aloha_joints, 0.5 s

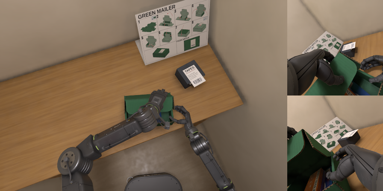R joints 2 25 -22 103 3 -15 103, 552 -123 884, 53 82 -21, 84 -54 0, 44, tips 13 11 104, 18 68 105, 4 68 105, -10 68 102, -24 70 91. L joints 68 20 -71 97 39 -64 50, 577 -58 1000, 15 -19 -97, -87 43 -22, 48, tips 14 -12 104, 17 -75 105, 3 -70 105, -11 -64 102, -23 -66 92. Torso joints 736. Base. Camera 336 45 1788, 34 -3 -94, -9 -100 0
[1.189, 0.350, -1.235, 1.685, 0.675, -1.111, 0.868, 0.59, 0.014, -0.012, 0.104, 0.017, -0.075, 0.105, 0.003, -0.070, 0.105, -0.011, -0.064, 0.102, -0.023, -0.066, 0.092, 0.028, 0.434, -0.378, 1.799, 0.053, -0.267, 1.803, 0.54, 0.013, 0.011, 0.104, 0.018, 0.068, 0.105, 0.004, 0.068, 0.105, -0.010, 0.068, 0.102, -0.024, 0.070, 0.091, 0.736, 0.000, 0.000, 0.000]

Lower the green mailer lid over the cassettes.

[1.251, 0.485, -1.168, 1.732, 0.867, -1.120, 0.708, 0.68, 0.012, -0.006, 0.104, 0.017, -0.073, 0.106, 0.003, -0.072, 0.105, -0.011, -0.073, 0.102, -0.023, -0.073, 0.092, 0.026, 0.431, -0.377, 1.795, 0.049, -0.260, 1.800, 0.55, 0.009, 0.011, 0.104, 0.018, 0.067, 0.105, 0.004, 0.067, 0.105, -0.010, 0.068, 0.102, -0.024, 0.070, 0.091, 0.736, 0.000, 0.000, 0.000]
